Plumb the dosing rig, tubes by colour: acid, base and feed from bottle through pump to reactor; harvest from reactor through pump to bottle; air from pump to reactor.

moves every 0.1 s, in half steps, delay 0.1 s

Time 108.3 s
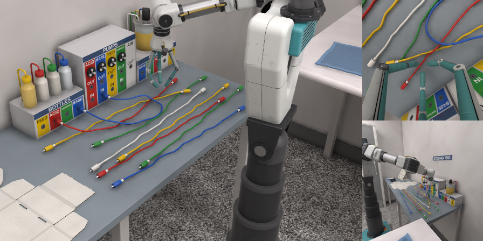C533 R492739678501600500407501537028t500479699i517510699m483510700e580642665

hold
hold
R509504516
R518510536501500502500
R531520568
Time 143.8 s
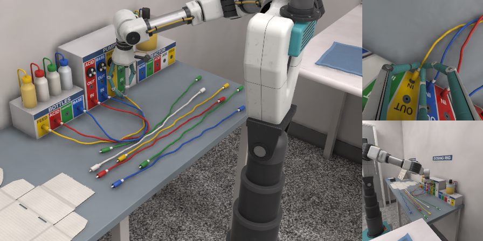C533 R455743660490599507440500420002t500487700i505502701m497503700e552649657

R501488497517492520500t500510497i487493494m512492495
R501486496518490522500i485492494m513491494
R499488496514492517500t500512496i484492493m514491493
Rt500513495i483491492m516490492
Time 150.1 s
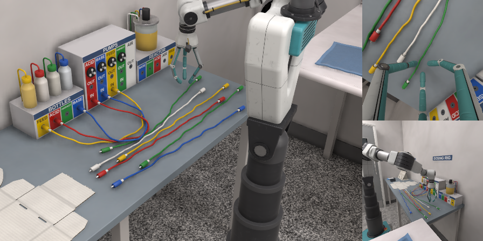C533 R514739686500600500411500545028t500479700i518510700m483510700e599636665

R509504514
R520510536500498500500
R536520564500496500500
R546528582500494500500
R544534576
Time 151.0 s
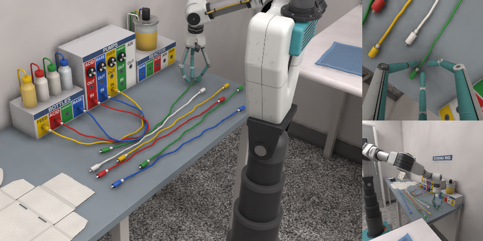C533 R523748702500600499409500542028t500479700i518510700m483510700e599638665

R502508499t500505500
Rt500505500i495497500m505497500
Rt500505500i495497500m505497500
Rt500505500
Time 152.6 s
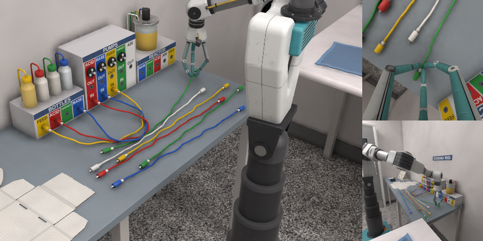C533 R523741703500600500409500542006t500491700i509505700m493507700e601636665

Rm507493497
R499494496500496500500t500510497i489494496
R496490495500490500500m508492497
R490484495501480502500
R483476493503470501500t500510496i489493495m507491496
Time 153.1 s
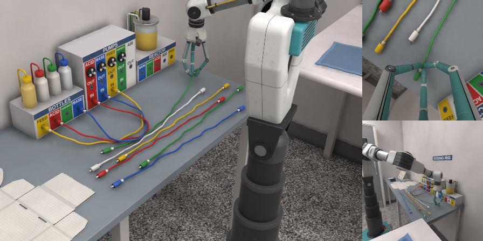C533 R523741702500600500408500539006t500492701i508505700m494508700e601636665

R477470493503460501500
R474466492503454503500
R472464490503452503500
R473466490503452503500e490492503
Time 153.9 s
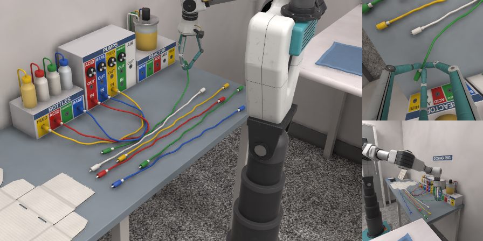C533 R514732701497600502401497490005t500491700i508505700m495507699e598634666

R467494490505452503500
R467498490504452501500
R467502490504452501500
R469508489504452501500
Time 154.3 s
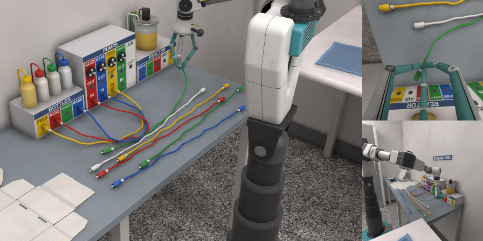C533 R507732699495600504409497460005t500491700i508505700m495507699e595635666

R469514489507450502500
R472518490507450502500
R470522491507452502500
R470522493506454500500
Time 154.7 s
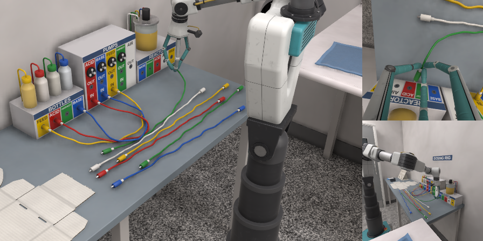C533 R503734698494600505421498438005t500491700i508505700m495507699e592638666

R468524498506458500500
R463526504504466501500
R465528509503478501500
R470524512502488499500
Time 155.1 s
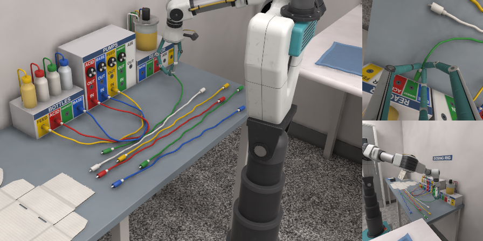C533 R497739699492600506438500422005t500491700i508505700m495507699e586641666

R480516511
R489506506
Rt500509498i491495497m505493498
R499498498
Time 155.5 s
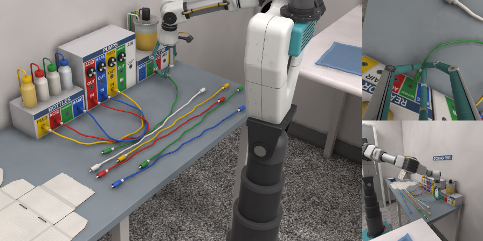C533 R494742701493600506440501420005t500491700i508505700m495507699e582643665

Rt500509497
hold
R499498498
R494498502501504502500
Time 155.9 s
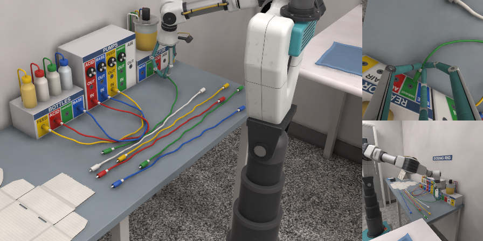C533 R493742701492600506440501420006t500491701i509506701m495507700e582643665

R488500508499506503500
R483498512
R480498515
R481496513
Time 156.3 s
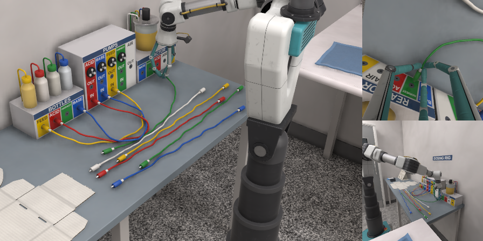C533 R491743702492599506438499421006t500491701i509506701m495507700e579644665

R482496510
R487494506503500501500
R490492503505498503500
R494490500506494506500t500510497i489493496m505492497
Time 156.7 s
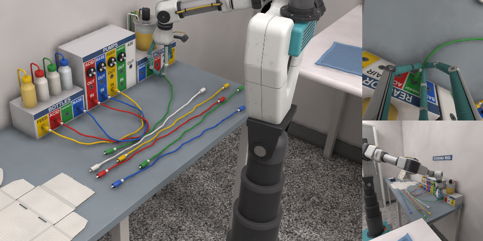C533 R489743704492599506438500421005t500491701i509506701m496507700e577645664

R495488497509492510500t500511496i487492495m507491496
R494488496513488515500t500512495i486491494m508491495
R496486495514488517500t500513495i485491494m509490495
R494488496511490513500t500514495i484490493m510489495e528488503
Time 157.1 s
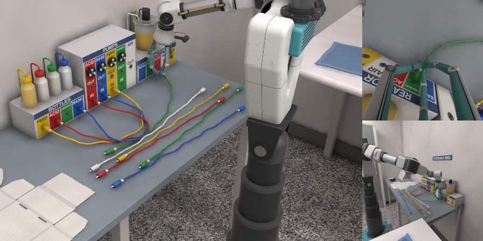C533 R489742704487599511442501419004t500491700i508505700m496507699e582644665

Rt500515495i484490493m511489495
Rm510489494
hold
hold
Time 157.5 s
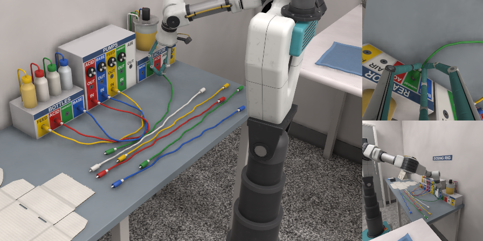C533 R489742704483598513444501417003t500491700i506505700m498506699e584642665

R494492502
R490492503t500523490i475484487m519484489
R487494506t500534484i462476477m531477479
R482494510t500537481i459474473m534475476
R480492511t500536482
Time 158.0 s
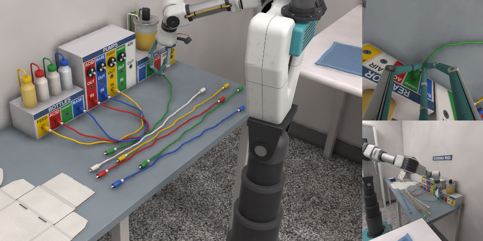C533 R488742704483598513444501417001t500493699i506505700m501505697e584643665

R477490512
R474488511m532476478
R474486511
hold
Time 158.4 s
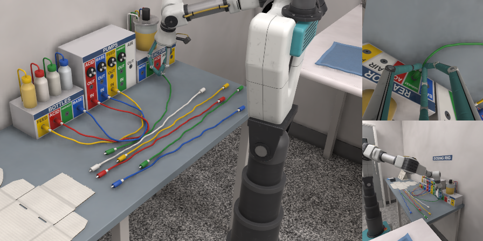C533 R487742705483598513444501417001t500493699i506505700m501505696e582643665

hold
R482490508
hold
Ri458475473
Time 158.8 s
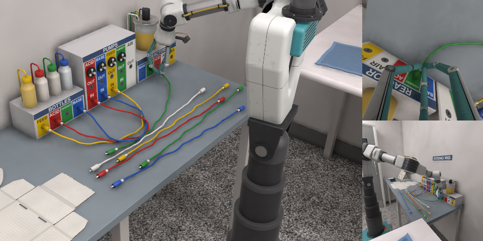C533 R487741705484598513444501417001t500493699i506505700m501505696e581643665

R483492506t500533485i462477477m528478482
R490494501t500526489i470481483m521482488
R501496496t500522491i475484487m515485492
R506498494t500518493i479487490m511488494
R508498491t500516494i482488492m509489496
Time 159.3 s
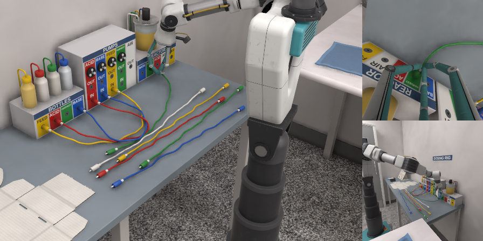C533 R488742705482598513444501417001t500492700i506505700m501505696e583643665

R506498492t500515495i484490493m507491497
Rt500514496i486491494m505492498
Rt500511497i490493496m502494499
hold
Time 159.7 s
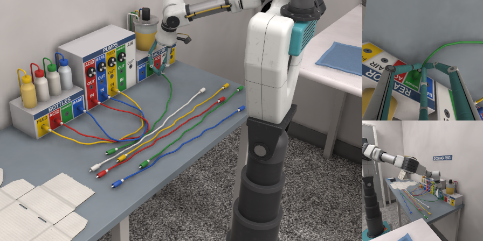C533 R488741705482597513444501417002t500491701i506505700m499505697e584642665

hold
R501498497t500509496i492494496m501495499
R499498498t500501498i500498498m494499501
Rt500492499i508503499m486504502
R499494498t500489499i511505500m484505503
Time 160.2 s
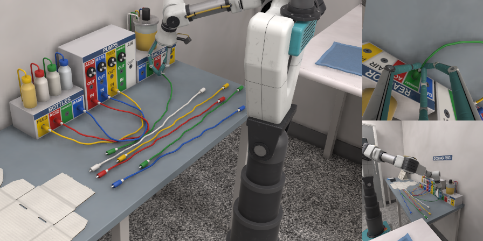C533 R488742704482597513445501417007t500488700i507506699m494506698e584643665

R503486495t500490500i513505501m485505502
R504474486502498499500t500495500m493503501
R501462466501490497500t500499500i502501500m497501500
R497456440503480495500t500501500i499500500m501500500
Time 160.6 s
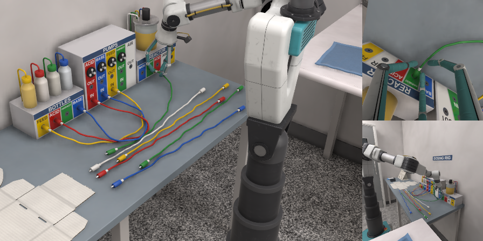C533 R488739703482597514446502416031t500479700i519511700m481511700e586641666

R492464410501468491500
R487478391503460489500
R486492378503456489500
R484498373503454489500
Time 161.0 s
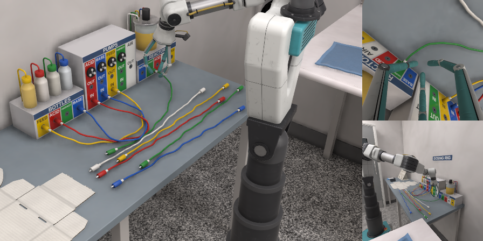C533 R486735687485598512464506407029t500480700i518511700m482511700e586641666

R483502371501454489500
R483502371501454489500e468510498
R483504371501454489500e463508497
R484504373501452489500
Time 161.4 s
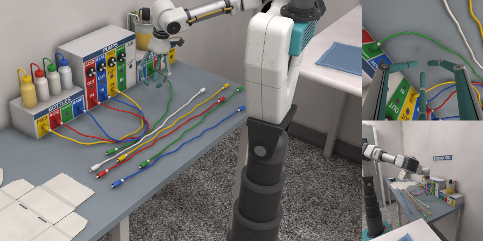C533 R483736663488599509493508401029t500480700i518511700m482511700e582642665

R483504371499452490500
R486504372499452490500
R483504371499452490500
R483504371499454490500
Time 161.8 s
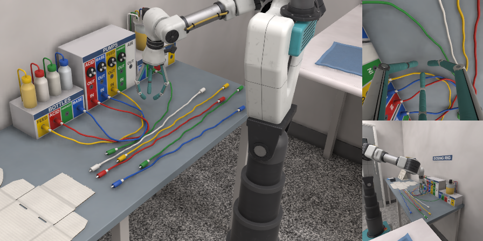C533 R481737643492600506521507403029t500480700i518511700m482511700e574645664

R483504371497454490500
R486504372497454490500
R484504373498452492500
R484504373498452492500e431518476
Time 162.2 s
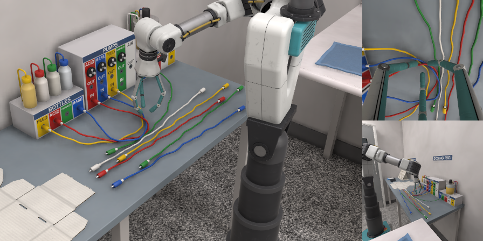C533 R479738624496600503543505410029t500480700i518511700m482511700e563649661

R484504375496454493500e428516473
R484502381496456493500
R489502401496464495500
R490500425497472497500
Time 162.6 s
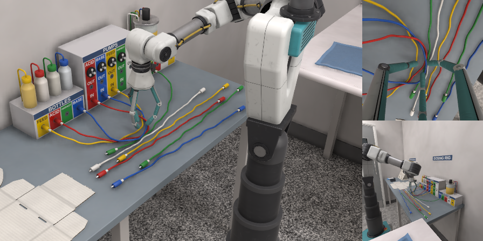C533 R476739605499600501565501424029t500480700i518511700m482511700e551652656

R496500455
hold
hold
hold
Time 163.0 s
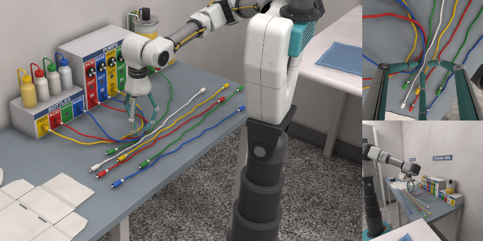C533 R475739599500600500570500428029t500480700i518511700m482511700e548653654

R501498497
hold
R495500491t500503499i496498499m504498499
R481506481500498500500t500508498i490494497m510494497
R461514464t500503499i496498499m504498499
R440524446t500498501i502501501m498501501
R433530438502498499500
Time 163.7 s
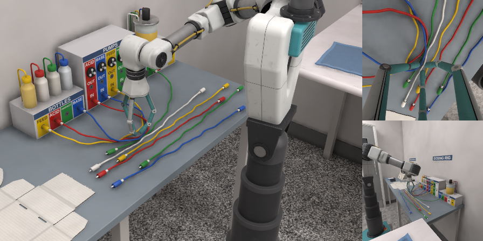C533 R472741596500600499570500429015t500485698i512507698m488507698e542655650

R439534442
R457534457
R477528476
R491520490t500505500i496497500m504498500
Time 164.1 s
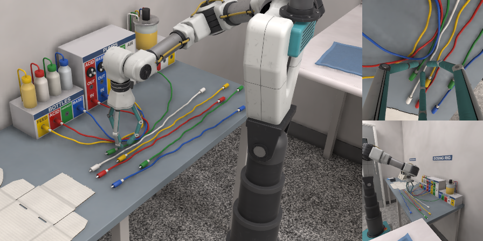C533 R462747587501600500571500429023t500482700i515509700m484509699e533659642

R497512497
R499506498t500505500i495497500m504497500
R499508498t500505500i500499500m504497500
R499510498t500505500m504497500
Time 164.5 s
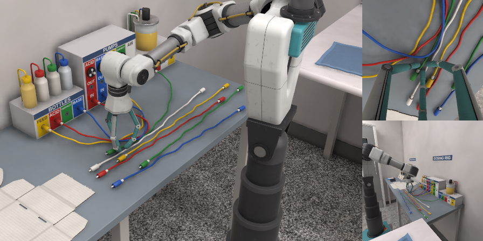C533 R462748587501600500571500429016t500487700i515509700m488507699e533660642

R499512498t500505500m504498500
Rt500506500i501500501m505497500
Rt500506500i501500501
R501502497t500507499i502500501m506496499
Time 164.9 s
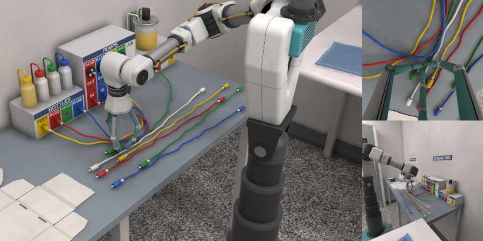C533 R461748587501600500571500429011t500492701i516510698m491506701e532660642

R501486497t500508499m507495499
R501468497t500505499i502501501m503497499
R501454497t500510496i494496498m511492495
R501454497t500515493i486491495m518488491
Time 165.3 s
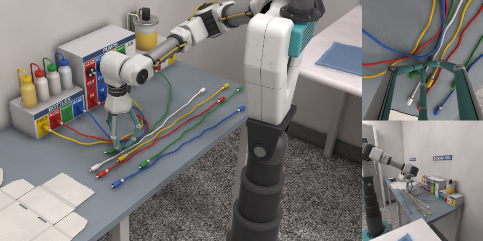C533 R461745587500600500571500429010t500495701i516510699m492506701e533658643

R501470497t500512495i490494497m514490494
R501484497
Ri493495498
hold
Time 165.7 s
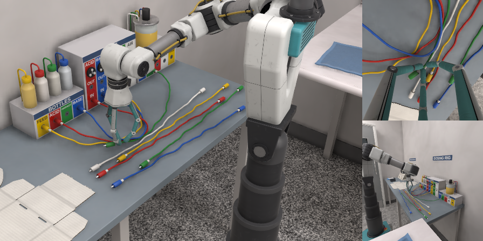C533 R461741587500600500571500429008t500495700i514509698m492506701e532657643

hold
R501512497
R501526497
R501538497
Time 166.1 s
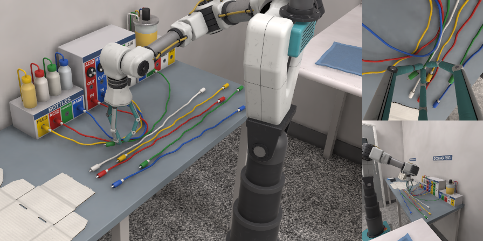C533 R461742587500600500571500429008t500495700i514509699m492506701e533658643

R501538497t500511496
R501528497t500505497i496496498m508494496
Rt500493499i500499500m498500498
Rt500486499i504501501m491504499
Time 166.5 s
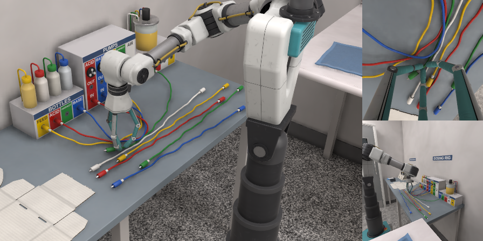C533 R461748587500600500571500429009t500492700i514508698m492505700e533660642

Rt500486499i504503501m490505499
Rt500491500i505503501
Rt500498500i505503501m497502500
hold
